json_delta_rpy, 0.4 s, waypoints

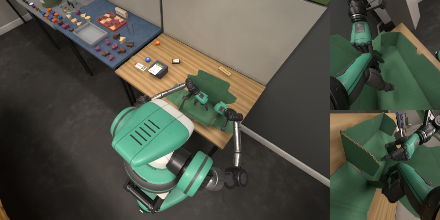R 576 -125 62, 55 1 -84, 2 100 3, 0, tips 16 41 103, 21 52 107, 7 45 62, -10 43 56, -22 42 50. L 529 1 52, 5 -5 -100, -8 100 -5, 52, tips 15 -4 126, 16 -98 125, 6 -44 74, -10 -41 66, -21 -39 59. Base. Camera -95 -187 1124, 37 31 -88, 59 -80 -4

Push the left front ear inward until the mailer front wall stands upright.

{"right": {"position": {"x": 1.0, "y": -1.0, "z": -5.1}, "rotation": {"roll": -0.1, "pitch": 0.1, "yaw": -0.1}, "thumb": {"thumb_x": 3.1, "thumb_y": 13.5, "thumb_z": -6.9}, "index": {"index_x": 1.9, "index_y": -11.8, "index_z": -8.8}, "middle": {"middle_x": 0.0, "middle_y": -0.2, "middle_z": 1.9}, "ring": {"ring_x": 0.1, "ring_y": -1.3, "ring_z": 1.2}, "little": {"little_x": 0.9, "little_y": -1.2, "little_z": 2.4}}, "left": {"position": {"x": -16.5, "y": 31.7, "z": 78.9}, "rotation": {"roll": -9.8, "pitch": -7.7, "yaw": -4.8}, "grip": 0.58, "thumb": {"thumb_x": 0.0, "thumb_y": 6.0, "thumb_z": -2.0}, "index": {"index_x": -1.0, "index_y": 2.1, "index_z": -0.2}, "ring": {"ring_x": 0.0, "ring_y": 0.0, "ring_z": 0.1}, "little": {"little_x": 0.3, "little_y": 0.0, "little_z": -0.4}}, "base": {"forward": -0.1, "left": 0.1, "turn_left": 0.0}}
